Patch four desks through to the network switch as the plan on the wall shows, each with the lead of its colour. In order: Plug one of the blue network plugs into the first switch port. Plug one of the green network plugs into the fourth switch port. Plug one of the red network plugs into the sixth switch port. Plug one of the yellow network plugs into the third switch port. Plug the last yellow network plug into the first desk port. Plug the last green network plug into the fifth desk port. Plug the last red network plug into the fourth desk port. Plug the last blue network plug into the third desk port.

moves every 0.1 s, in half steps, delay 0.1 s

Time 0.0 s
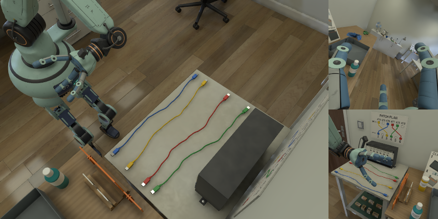C559 R409662372431507428427501569142t500418647i571541647m429541647e399589434

hold
B502502499
B508507496
B516514492
B524521489
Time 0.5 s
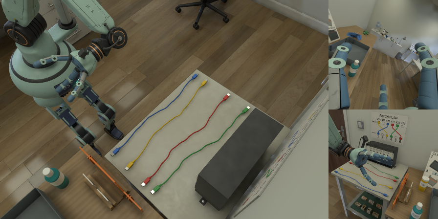C559 R410661372431508428428501569142t500418647i571541647m429541647e400589434

B530527486
B535531484
B537532483
B538533482
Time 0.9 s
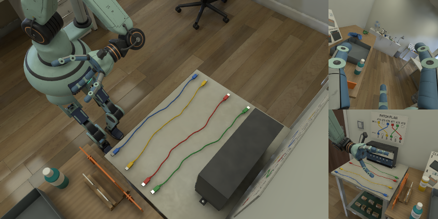C559 R425662372428507431431501572142t500418647i571541647m429541647e416589434

B537532482
B534529484
B530526486
B524521489
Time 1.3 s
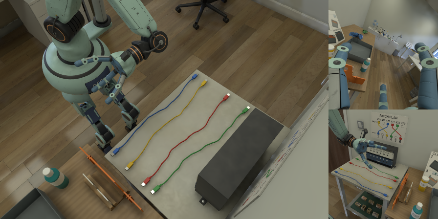C559 R442662371424507435435501576142t500418647i571541647m429541647e436589433

B516514493
B508507496
hold
hold
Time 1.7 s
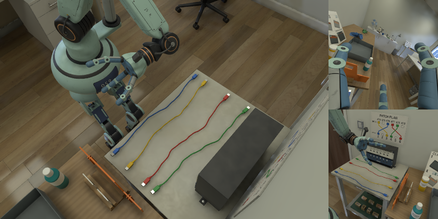C559 R449662370423507437437500577142t500418647i571541647m429541647e446589432

hold
hold
Rt500501500i499500500m501500500
R505502502498498494500t500503501i496498502m504498502
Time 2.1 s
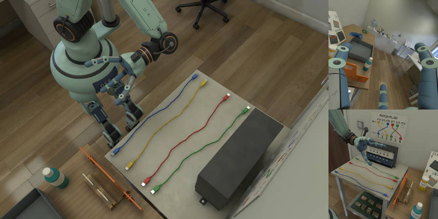C559 R448662370423507437436501577142t500418647i571541647m429541647e446589432

R508502503497494488500t500511503i486492504m514492504
R514504507496490480500t500504500i497498500m503498500
R516506508495488472500t500502499i500500498m500500498
R520508511492488466500t500499498i503501497m497501497
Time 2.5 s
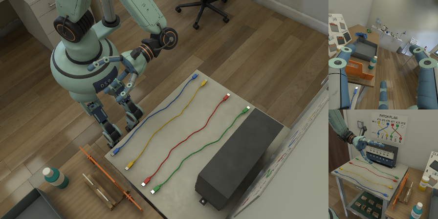C559 R451663371428514432433510574130t500425648i563536649m437536649e444588434

R523508512492488464500t500507499i495497498m505497498
R524510511494488466500t500505501i493496502m507496502
R524510511496488465500t500515502i481489503m519489503
R523512512497488462500t500502500i497498500m503498500
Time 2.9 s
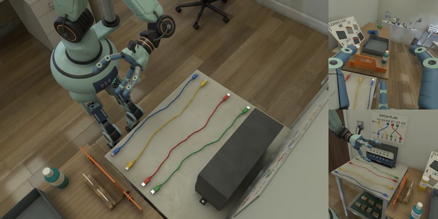C559 R456665373440528425432531566122t500430648i559534648m441534648e438584439

R523512514497490462500t500505499i496498498m504498498
R524512516497492462500t500503498i503502497m497502497
R526514515499492461500t500505499i499500499m501500499
R527516517502492462500i497498500m503498500
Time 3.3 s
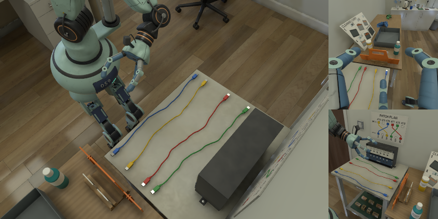C559 R462668376455541421439551561107t500438647i553531647m447531647e431581442

R525516518503494462500t500504500i496498500m504498500
R525516518503496462500i496498500m504498500
R525518518504498464500t500509500i496498500m504498500
R526518520506498463500i496498500m504498500
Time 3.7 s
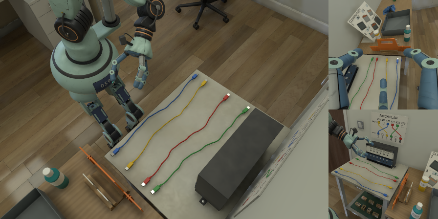C559 R468672380471553420453565560098t500443647i549529647m451529647e424579445

R526518521508500462500t500506500i492495500m508495500
R526520521510500461500t500505500i496497500m504497500
R528522521510502461500t500506500i496497500m504497500
R527522523510502463500t500504500i496498500m504498500
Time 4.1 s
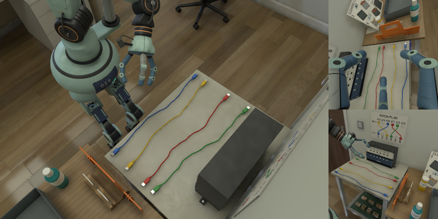C559 R474676385488563423473572564083t500451647i543525647m457525647e419578447

R528524525513504464500t500504500i496498500m504498500
R528524525516506465500t500505500i496498500m504498500
R528526525516506465500t500505500i491495500m509495500
R526526526518506466500t500505500i496497500m504497500
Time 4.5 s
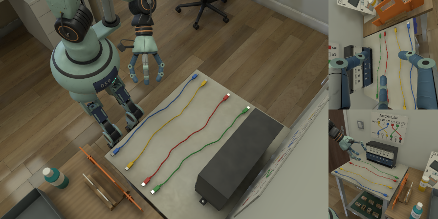C559 R481682390503572430495570571073t500457647i539523647m461523647e416578447

R526528526519508468500t500505500i492495500m508495500
R526528526522510469500t500505500i495497500m505497500
R529528527522512469500t500505500i495497500m505497500
R527528528522512471500t500505500i495497500m505497500
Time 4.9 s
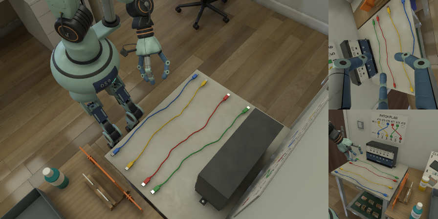C559 R487688396516579441515557580056t500463647i531518647m469518647e415578448

R527528528523512473500t500505500i495497500m505497500
R527528528526514474500t500505500i495497500m505497500
R524528527525514477500t500505500i495497500m505497500
R513518516515508485500t500505500
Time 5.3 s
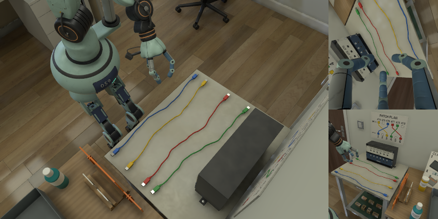C559 R493694403527584453534538586043t500470647i526515647m474515647e417578447

R504506505t500507498i491495497m509495497
Rt500501500i498499500m502499500
Rt500500501i501501500m499501500
R502502504502500499500t500498501i502501501m498501501
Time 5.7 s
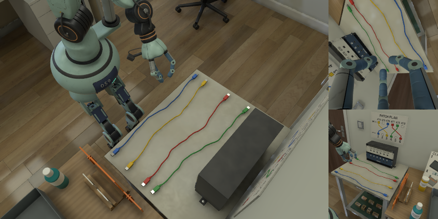C559 R494696404530585456537532587031t500475646i520511646m480511646e418578447

R510512513511506491500t500503499i496498499m504498499
R520524522521514483500t500501500i499500500m501500500
R523528525526518480500t500505498i496498498m504498498
R524528527529518481500t500500501i501501501m499501501
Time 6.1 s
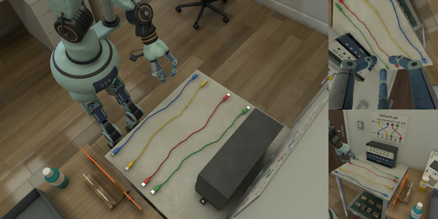C559 R497699408534586463545520587030t500475646i519511646m480511646e420579446

R522530527530518483500
R522530527530518483500t500499501i502501501m498501501
R522528526531518485500
R520528526531518487500
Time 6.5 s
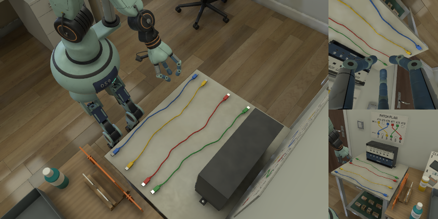C559 R502705414540589477558495581031t500476647i520512647m480512647e426580444

R519528525531518487500
R519528525532520489500
R519528525533520490500
R517528525534518492500
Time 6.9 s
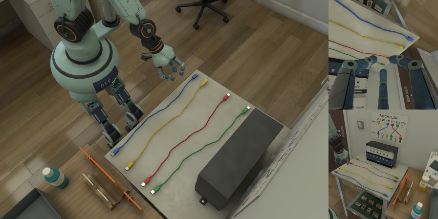C559 R507711420546588491568472568032t500476647i521512647m479512646e432582441

R516526523533518495500
R516524522533518497500
R515526520533518497500
R515526520533520497500
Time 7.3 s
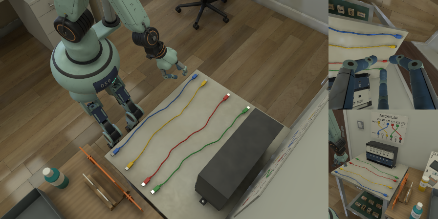C559 R510717426549587507575455548032t500476647i521512647m479512646e439585437

R515524520534520499500
R514522518535518500500
R514522518535516500500
R512522519534516503500
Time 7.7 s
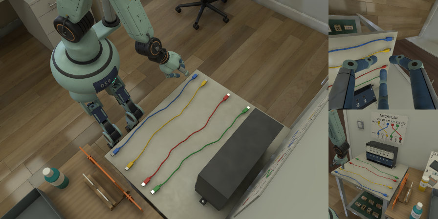C559 R513722430551584521580445524032t500476647i521512647m479512646e447590432

R511522517535516505500
R511522517535516505500
R511522517535516505500
R511522515535516507500
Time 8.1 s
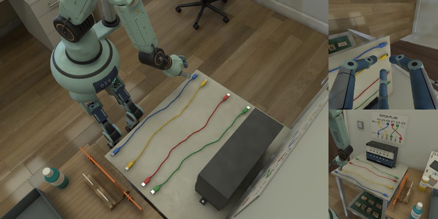C559 R516727435551578536584445500032t500476647i521512647m479512646e454596426

R511522515534514508500
R509520516534512508500
R508518514534510508500
R508516510530510509500
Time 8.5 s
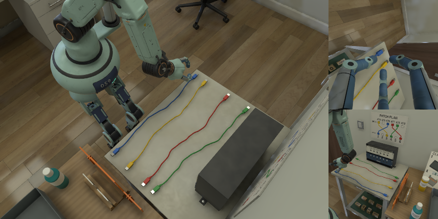C559 R518731438551570550586454478032t500476647i521512647m479512646e460603421

R506514508523508508500
R503508507515506505500
R502504504
R500502500502500499500
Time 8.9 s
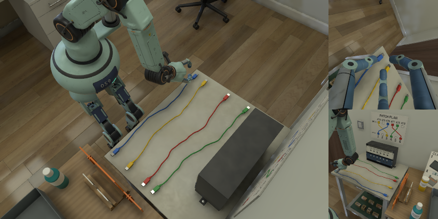C559 R519734440550565557587462467032t500476647i521512647m479512646e464609417

hold
R500500500
R503502501
R510512504
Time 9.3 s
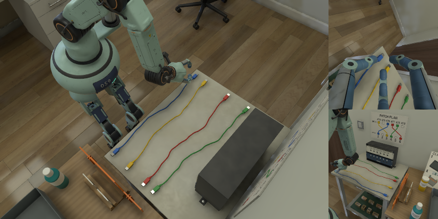C559 R519734440550565558587462468032t500476647i521512647m479512646e465610416

R520524507502502499500
R530538509
R535546511501504497500
R531544513501504497500
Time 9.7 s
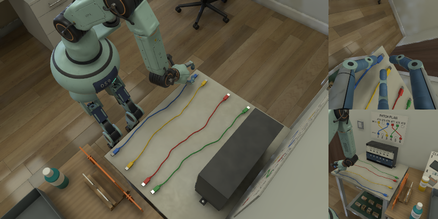C559 R524740442551564558586462466032t500476647i521512647m479512646e469615416

R523538514501502497500t500501500
R515530511t500504498i495497498m505497498
R509524507t500505500i496498500m504498500
R503514503
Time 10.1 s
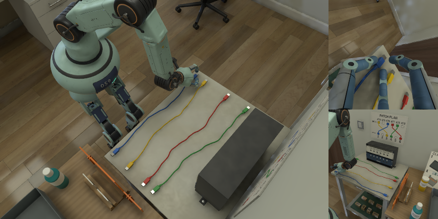C559 R529748445552563558585461465027t500478646i519511646m481511646e476623416

R501506502t500501501i500500501m500500501
Rt500503499i495497498m505497498
Rt500507497i490494495m510494495
R502502499t500510495i486492493m513492493
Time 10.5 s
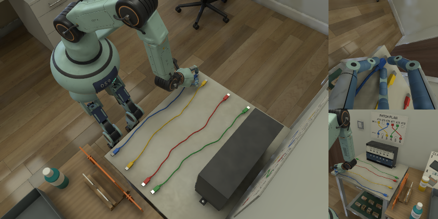C559 R529749445553563558585461465018t500483646i515509645m485509645e477625416

Rt500507497i492495496m508494496
R500500500t500503499i500500501m502496499
Rt500502500i505503503m500495500
Rt500501500m500495500
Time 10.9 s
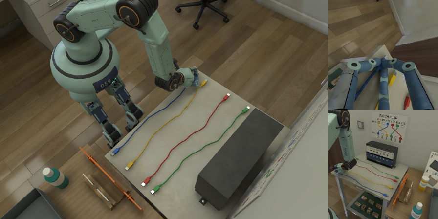C559 R529749445553563558585461465009t500485645i507504642m488509645e477625416

R500498500t500502499
R500496500t500503499i500500501m503495498
R500490500i499499500m504496498
R500482500
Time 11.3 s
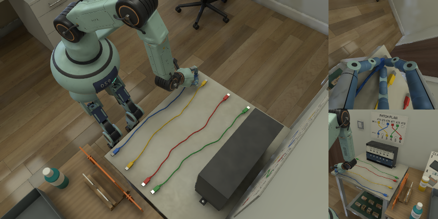C559 R529749445553563558585461465013t500484646i510506644m487508646e477625416

R500478500
R500480500
hold
hold
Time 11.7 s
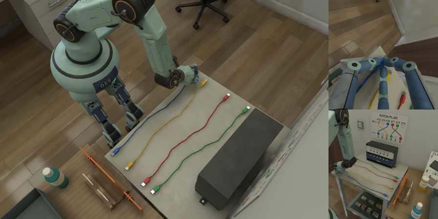C559 R529745445553563557585461465012t500484646i509505644m487508646e475621417

R500500500
hold
R499498498t500505498i498499499m505495497
R500494494502506499500t500509496i494496496m509492494
R497490488502514499500t500510496i493496496m511491494
R499484481500522500500
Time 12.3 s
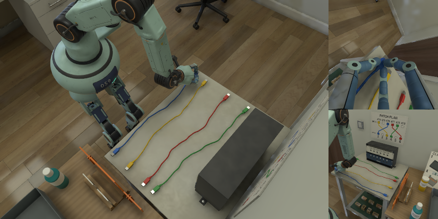C559 R529744444554562557584461463009t500485646i507504643m488508645e474620417

R500480474502528499500m509490494
R504480464502532499500t500511495i496498498m512488492
R507480456502536499500t500513493i493497496m515486489
R512482451501538497500t500514492i492496495m516485488
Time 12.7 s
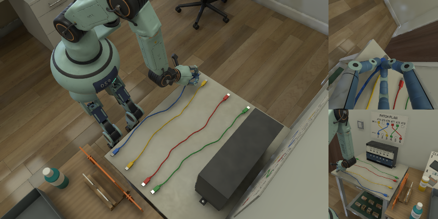C559 R529740438564561546575461447006t500486646i504502640m488509645e471616417

R516482450501536497500i493496496
R521486446501536497500t500515492i493496496m517484487
R525486440501538497500t500514493i494497497m516484488
R526488439501538497500t500515492i493496495m517483486
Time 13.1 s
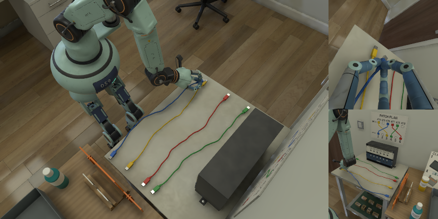C559 R533736427575560528558461428004t500486645i502501640m488509645e469613417

R527490436499538498500t500517490i491495493m520482484
R529494436499538498500t500520488i489493491m523481481
R533496434501538497500i488493490m524480480
R532496432501538497500
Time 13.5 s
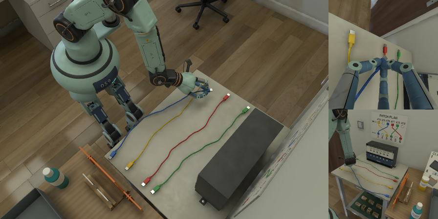C559 R539734412581558506535461415004t500486645i502501640m488508645e468613418

R532498432499538498500t500520488i489493491m523480480
R532500432499536498500
R532500432499538498500
R528502432499538498500
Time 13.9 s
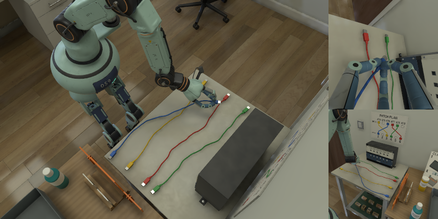C559 R547734397581557485510461408003t500486645i501501639m488508645e470615418

R527504435499538498500
R525506435497538499500i490494492m523479479
R522506439497538499500
R517504443497536497500
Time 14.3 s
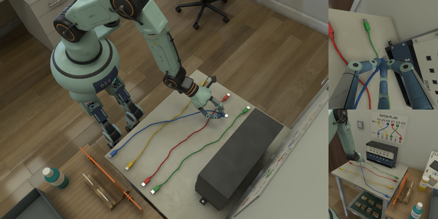C559 R552734382574556463484461409003t500486645i501501639m488508645e474619419

R514506451499532498500
R511508465499522498500
R508510477497514499500
R504506490498508501500t500519489i493496496m520479482
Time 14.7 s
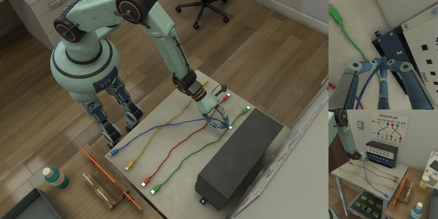C559 R555736371565555447464462415003t500486645i501501639m488508645e477623419

R501502497t500515492i498499500m515482487
Rm515481487
hold
Rm516481486
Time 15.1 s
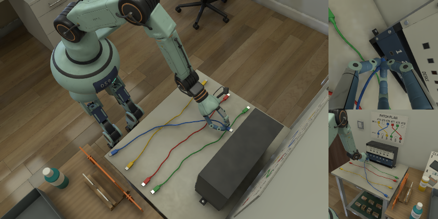C559 R556736370563555445461461417004t500486646i501501640m488508645e478625419

R504500494497500499500
R505498487497502497500
R506498484495502498500
R509498485
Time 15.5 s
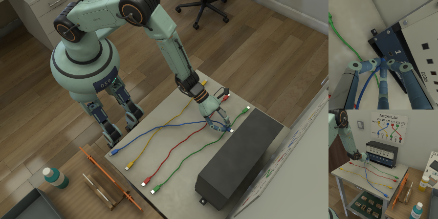C559 R556736368563553444460460417004t500486646i502501640m488507646e479625419

R509498485496502500500t499516491i499500499
R507498486495502498500
R503500492
hold
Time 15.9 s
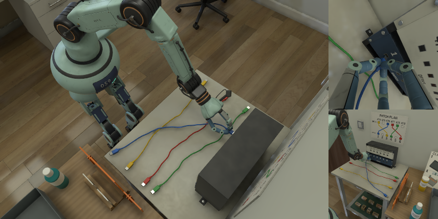C559 R558736365563551441459458419004t500486646i502501640m488508645e479627418

hold
Rt499516491i500500501
R500500500501500502500
R502500499504500505500
R504500498508500508500
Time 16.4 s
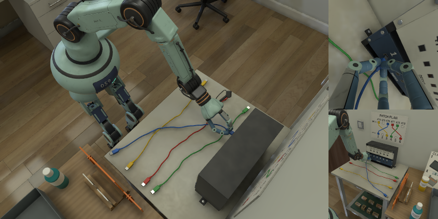C559 R558736365563551441459457419005t500486646i502501641m488508645e479627418

R506500498
R507500495m516480485
R507500495
R508500492
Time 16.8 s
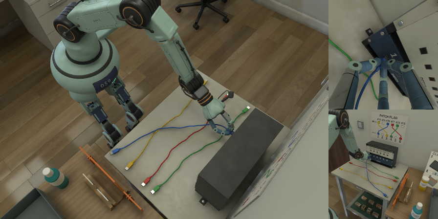C559 R559736364561555443460459418005t500486646i502501641m488508645e479627418

R511500489
R514500487t499518489i498499498m517480484
R515500485t499520488i495497496m520479482
R517498484t499522487i493496495m522478480
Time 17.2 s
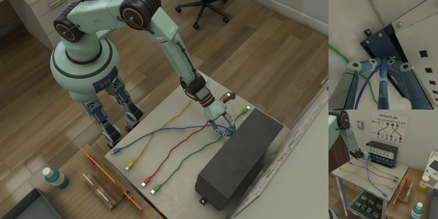C559 R561736363561555443460459418005t500486645i502501641m488507645e479628417

R517500484t499522487i492495495m523478479
R513502486t499521487i493495495
R508500492t500520488i487492489m526485482
R503500497
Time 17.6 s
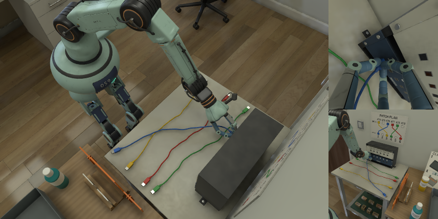C559 R562736361561555443461459418004t500486645i502501640m488507645e479629417

R500502500
R499502503
R499500503
Rt500518490i489494491m521484484
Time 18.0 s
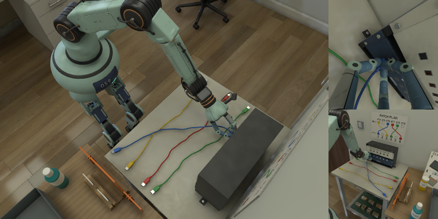C559 R561736362561555443460459418004t500486645i502501640m489508645e479628417

Rt500513493i493496495m516487488
hold
Rm517486488
hold
Rt500507497i497498498m509493495
Rt500501500i499500500m501500500
Rt500498500i502501500m498501500
R500500500t500498499
hold
Rt500499500
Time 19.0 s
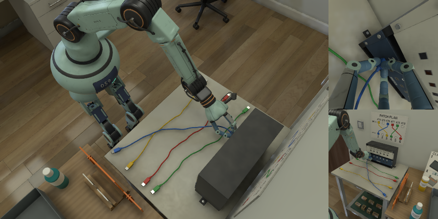C559 R561736362561555443460459418009t500484645i503502640m486510646e479628417

R495494504t500497501i503502501m497501500
R487480510500502500500
R481472512500510500500t500496500i510505503m495502500
R479476511501522502500t500496500i511506504
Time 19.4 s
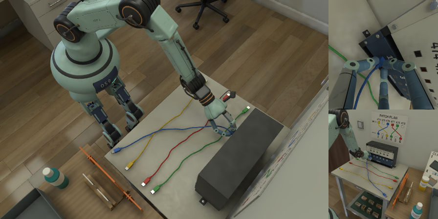C559 R559733363560555442459459419014t500481646i506504641m484511646e478626418

R477482503501530502500t500497501i511506505m496501501
R470488495501536502500t500498501i508505503
R462490488501538502500i505503502
R455492482501538502500t500499500i503502501
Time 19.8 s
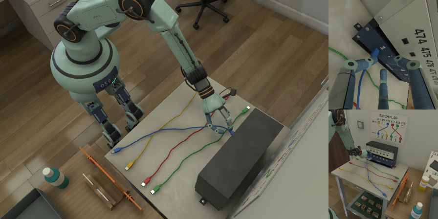C559 R553729363546556431442459429028t500477646i518510646m480512646e478622422

R449494476501538502500
R443498472501538502500
R440500467501538502500
R436500462501538502500
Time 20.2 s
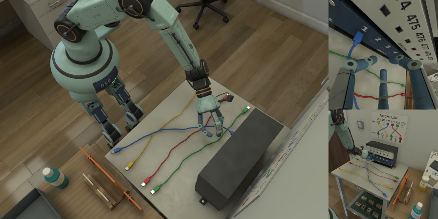C559 R541728357525557421426459447031t500476646i520511646m480512647e478621423

R435502458500538500500
R434504456500538500500
R430506453501538502500
R433506454501536502500
